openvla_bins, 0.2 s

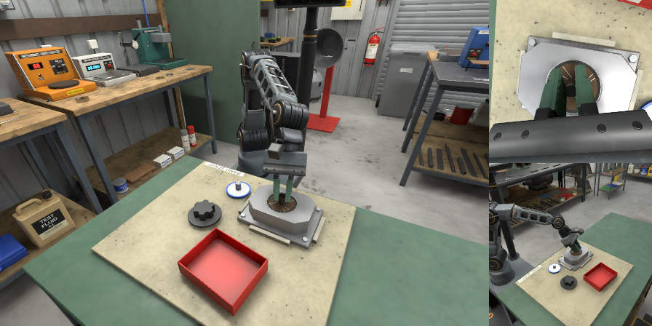R 88 77 560, -9 100 -4, -98 -8 18, 15. Base. Camera 454, -3 -84 -54

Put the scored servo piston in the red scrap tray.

127 117 120 128 128 128 0 128 128 128
